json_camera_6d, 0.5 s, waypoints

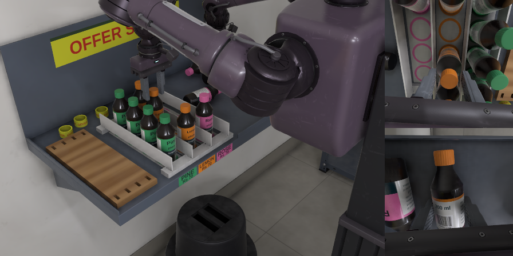R 89 -203 1587, 2 83 55, 77 34 -54, 48. L -112 -103 1259, 2 83 56, -74 39 -55, 42. Base. Camera 743, -2 -83 -56
{"right": {"position": [0.089, -0.203, 1.587], "rotation": [0.634, -0.439, 0.636, 0.773, 0.338, -0.537], "gripper": 0.048}, "left": {"position": [-0.112, -0.103, 1.259], "rotation": [0.673, 0.404, -0.620, -0.740, 0.387, -0.550], "gripper": 0.042}, "base": [0.000, 0.000, 0.000]}

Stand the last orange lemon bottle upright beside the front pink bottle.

{"right": {"position": [0.088, -0.210, 1.581], "rotation": [0.624, -0.438, 0.647, 0.782, 0.337, -0.525], "gripper": 0.042}, "left": {"position": [-0.112, -0.121, 1.247], "rotation": [0.673, 0.404, -0.620, -0.740, 0.388, -0.550], "gripper": 0.042}, "base": [0.000, 0.000, 0.000]}
